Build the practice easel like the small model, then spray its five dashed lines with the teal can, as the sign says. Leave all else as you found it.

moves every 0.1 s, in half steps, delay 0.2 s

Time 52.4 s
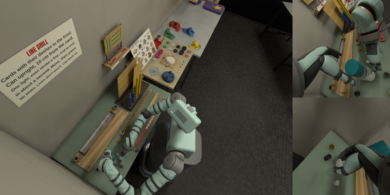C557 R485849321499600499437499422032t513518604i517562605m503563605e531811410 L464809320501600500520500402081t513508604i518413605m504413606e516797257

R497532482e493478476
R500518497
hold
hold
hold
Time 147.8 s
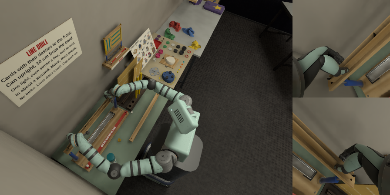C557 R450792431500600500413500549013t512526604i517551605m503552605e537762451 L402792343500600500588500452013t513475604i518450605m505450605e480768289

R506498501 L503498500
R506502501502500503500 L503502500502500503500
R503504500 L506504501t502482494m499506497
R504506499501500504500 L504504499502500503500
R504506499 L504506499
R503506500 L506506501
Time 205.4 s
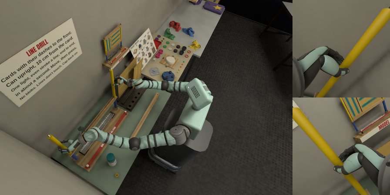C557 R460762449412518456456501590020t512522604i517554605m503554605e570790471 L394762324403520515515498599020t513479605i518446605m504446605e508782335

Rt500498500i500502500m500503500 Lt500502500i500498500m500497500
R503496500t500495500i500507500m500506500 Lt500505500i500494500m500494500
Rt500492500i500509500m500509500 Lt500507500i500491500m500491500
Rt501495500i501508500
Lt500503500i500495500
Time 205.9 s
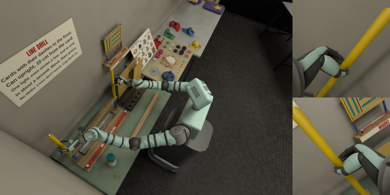C557 R460762449412518456456502590028t512518604i517559605m503559605e570790471 L394762324403520515515498599028t512483605i518442605m504441605e508782335

hold
hold
R507496503 L510494500
R525490512e508504519 L528488498
R545482522 L549482497497500500500
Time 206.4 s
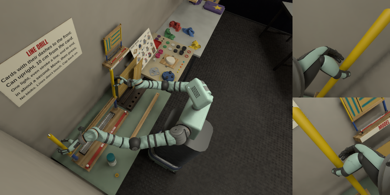C557 R460762449412518456456502590039t513514604i518565605m503565605e570790471 L394762324403520515515498599039t512487605i518435605m504435605e508782335

R560474534503496498500 L565476513493506497500e519546482
R568464541508492494500 L570472534491512494500e518542487
R570454548516488489500 L563476558485516489500e512530499
R568448555523486484500 L553480575480520485500
R567444558525484483500 L546480583477524484500
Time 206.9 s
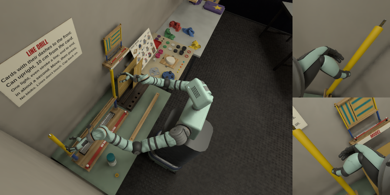C557 R474756457414522454453499588039t513514604i518565605m503565605e575793480 L408758328405525519521503598039t512487605i518435605m504435605e512792332

R568442555523482481500 L543480582478524486500
R568442555523482481500e530442564 L545480581480524485500e496498522
R567444553525482483500 L546480580479524483500e494494523
R569444554525482483500 L546480580479524483500e493492532
R568444552525482483500 L545480578480524485500e493490539
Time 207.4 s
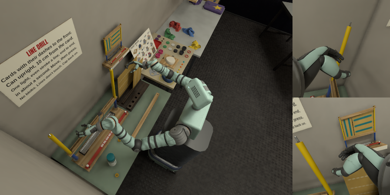C557 R492743472427547450439489578039t513514604i518565605m503565605e582781498 L420754351415543532542518589039t512487605i518435605m504435605e513796336

R567444553523484481500 L545478581480524485500e491486543
R567444553523484481500 L545480581479524483500e492482547
R563446551523484484500 L545482581477524484500e492480552
R557452546520486486500 L546480580478522486500e495476555
R536472526512492489500 L544482577480522485500
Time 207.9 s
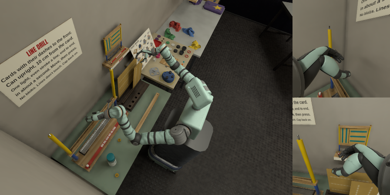C557 R510729487445569453425483564039t513514604i518565605m503565605e592764510 L433750373431562538564526572039t512487605i518435605m504435605e511793347

L539482570484520487500
L523490543491512491500
hold
hold
L501496494500500500500
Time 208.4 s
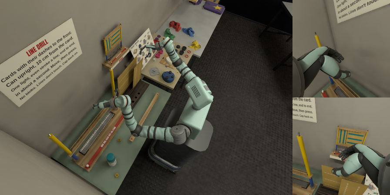C557 R516724492452576456421484559039t513514604i518565605m503565605e596756513 L442747390444574538577529557039t512487605i518435605m504435605e511787361

hold
R504496499 L504496499
R504492499 L504494499
R503484498e513480505 L503484498e509492516
R505472497e527460508 L503472498e516480530
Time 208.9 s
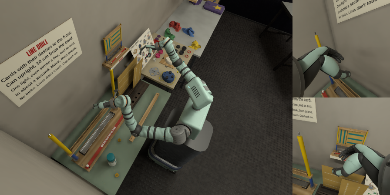C557 R516724492452576456421484559039t513514604i518565605m503565605e596756513 L442747390445574538577528557039t512487605i518435605m504435605e510787362

R508460497501498502500e528448505 L506458498e521466529
R508452497e523442501 L508450497501500502500e519458528
R503446498e518440497 L506448498e518452526
R502452499e514444495 L502454499e517452520
R500458500e512452496 L499458498e515454514
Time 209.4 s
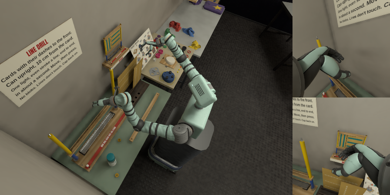C557 R517714492451575456420483558039t513514604i518565605m503565605e602744514 L443737389444574539577528557039t512487605i518435605m504435605e514780369

R499460498e509456496 L499460498e514456512
R500462497e507458495 L500462497e513460508
R502460499e508458497 L502460499e513458508
R502458499e508454497 L502458499e511456509
R503460498e507458495 L503460500e511458509
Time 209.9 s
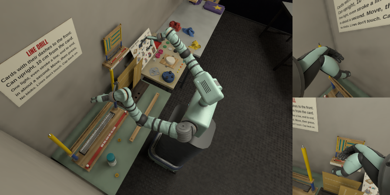C557 R517703492452576456420483558039t513514604i518565605m503565605e605730513 L442726390444574538577528557039t512487605i518435605m504435605e518767373

R502460499e505458497 L502462499e511458509
R500460500e505456497 L500460497e511456509
R502460499e506456498 L502460499e511456509
R502456499e505454497 L502458499e511454512
R502460499e503456498 L502460499e511456512
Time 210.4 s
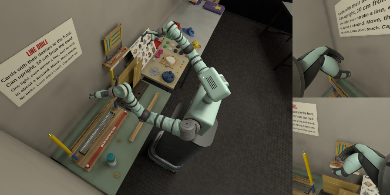C557 R517692492452576456420483558039t513514604i518565605m503565605e608717512 L442715390444574538577528557039t512487605i518435605m504435605e522755376

R502460499e504456499 L502460499e511456512
R502458499e504454499 L502458499e511452516
R500464497e506456501 L503464498499500498500e513456518
R500474497e507466503 L502474499e514466517
R503484498e504480502 L500484497e511480516
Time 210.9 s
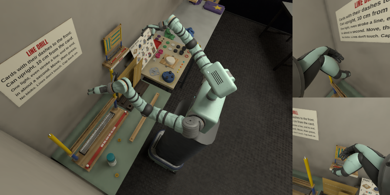C557 R516681492452576456420483558039t513514604i518565605m503565605e610704512 L442704390445574538577528557039t512487605i518435605m504435605e525742380

R503494498e500494500 L502494499e508492511
Re496502498 Le502500506
hold
L502496496
hold
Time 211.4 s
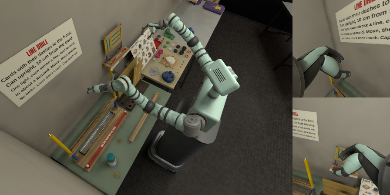C557 R516679492452576456420483558039t513514604i518565605m503565605e611699513 L442703390445574538577528557039t512487605i518435605m504435605e528737384

B501498496
B505493484
B509486467
R504500512497500500500 B513480452
B516475442
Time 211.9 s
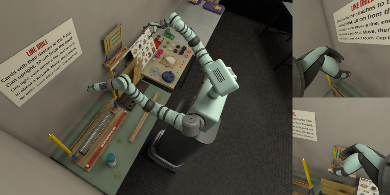C557 R519679496450576458422483561039t513514604i518565605m503565605e614699514 L442702396446574540579528554039t512487605i518435605m504435605e527737388

B517473436
R506496505 B517473436
B516475442
R505490482 B513480453
B508487468
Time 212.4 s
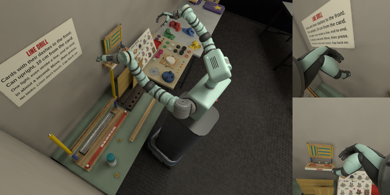C557 R546680537442575469438484577039t513514604i518565605m503565605e640699529 L448703457457575550589528535039t512487605i518435605m504435605e529737424

B504494485
hold
hold
hold
hold
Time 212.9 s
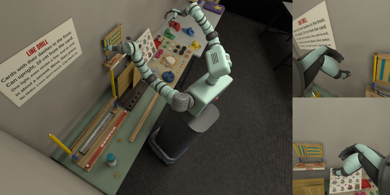C557 R558679546439575474445483582039t513514604i518565605m503565605e654698534 L454702475461574554592528528039t512487605i518435605m504435605e532737441

hold
hold
hold
hold
hold
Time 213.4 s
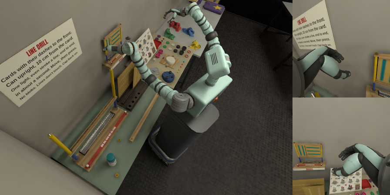C557 R558679547440575474445484582039t513514604i518565605m503565605e654699533 L453702475461574554592528528039t512487605i518435605m504435605e532737441

L520524515493508497500t500497500i500501500m500501500
L545550539484516494500t500493500i500505500m500505500
L557558550479518495500
L561558555479518495500i500505500m500505500e519534496
L559560554478520493500t500497499i500501500m500501500e501536484
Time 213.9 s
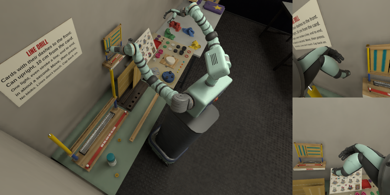C557 R557679546440575474444484582039t513514604i518565605m503565605e654699534 L460710480467579551594528518033t512483605i518438605m504438605e536740442

L557562550478520493500t501491498i500505499m500502499e495532482
L556562549478520493500t500498500i500501500m500501500e492526481
L556560549479522490500t501494499i500504499m500502500e490518482
L556562549479522490500t500504501i500499501m500500501e489512484
L557562550478522493500e486508488
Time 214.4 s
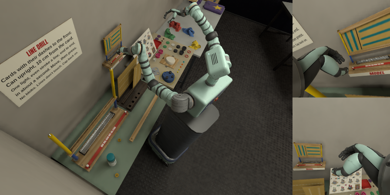C557 R558679546440575474445484582039t513514604i518565605m503565605e654699533 L476727496479590538597524495021t513476604i518443605m504441605e538749439

L558560552478520493500i500498501e483498490
L559564554479520490500e483492493
L558562552479522490500e483482497
L557562550480520492500t500501500e485476503
L557560550480520492500e488466511
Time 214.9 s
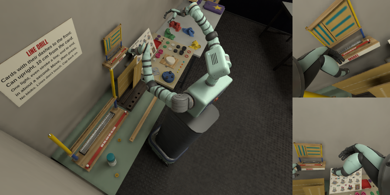C557 R558679546440575474445484582039t513514604i518565605m503565605e654699533 L493746511491597521595514472025t513479604i518442606m504441605e535751436

L556562549480520492500e505468521
L547562543483516493500e520476525
L539562534487514495500e522484524
L524554520
L508542504499504498500
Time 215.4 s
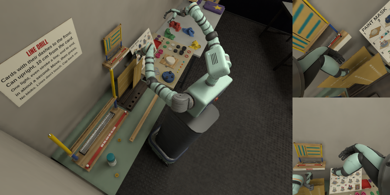C557 R558679546440575474445484582039t513514604i518565605m503565605e654699534 L508764524499600502589502455026t513480604i518442606m504441605e536744440

L502524496
hold
hold
hold
hold
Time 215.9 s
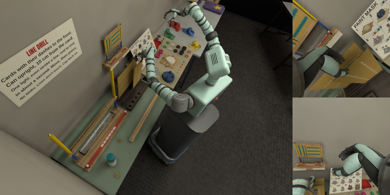C557 R558679546440575474445484582039t513514604i518565605m503565605e654699533 L510773526500600500588500452026t513480604i518442606m504441605e538745441

hold
L499498496
L495498493
hold
hold
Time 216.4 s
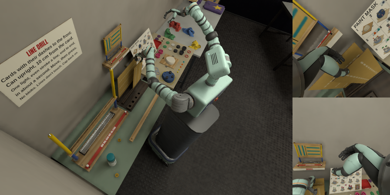C557 R558679547440575474445484582039t513514604i518565605m503565605e654699534 L510773526500600500588500452026t513480604i518442606m504441605e538745441

hold
hold
L502512499
L501528502
L500532500500498500500
L500530497
